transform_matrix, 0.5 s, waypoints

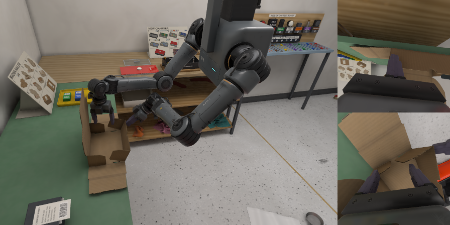R 597 -107 904, -4 0 -100, -95 31 4, 82. L 471 -102 877, 72 -10 -69, 14 99 0, 0. Base. Camera 547 899 1632, -24 -79 -56, -96 26 5
right matrix: -0.312 -0.949 -0.045 0.597 -0.950 0.312 -0.005 -0.107 0.019 0.041 -0.999 0.904; gripper: 0.082
left matrix: -0.684 0.137 0.717 0.471 0.092 0.991 -0.102 -0.102 -0.724 -0.003 -0.690 0.877; gripper: 0.000
base: 0.000 0.000 0.000

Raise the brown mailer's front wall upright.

right matrix: -0.313 -0.944 -0.105 0.587 -0.949 0.315 0.000 -0.107 0.033 0.099 -0.995 0.890; gripper: 0.080
left matrix: -0.699 0.138 0.702 0.498 0.097 0.990 -0.097 -0.100 -0.708 0.000 -0.706 0.891
